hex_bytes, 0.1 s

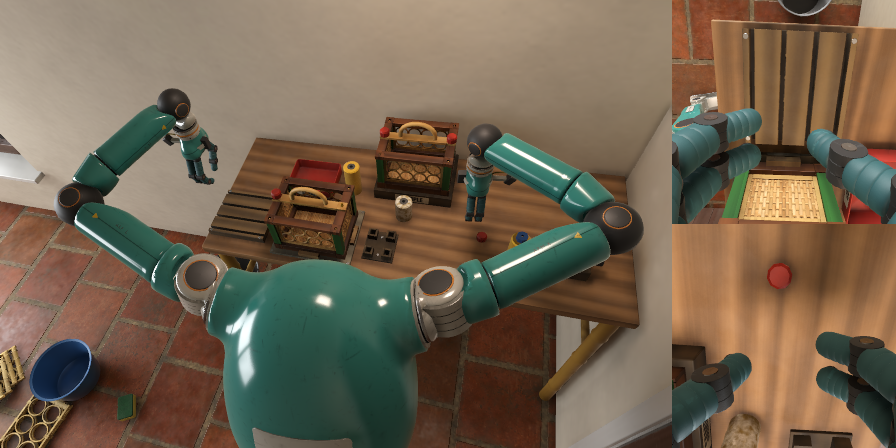R 227 958 702, 1 100 0, -14 0 -99, 38, tips 0 -28 146, 12 27 147, -12 27 147. L -456 878 825, 0 100 0, 27 0 96, 27, tips 0 23 145, 12 -21 147, -12 -21 146. Base. Camera 1106, -10 81 58, 99 13 0

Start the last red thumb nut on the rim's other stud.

88E8038F97FC7FF7EBB2D800800800800800800800800800800800800800800800CA0800800800800800800800800800800800800
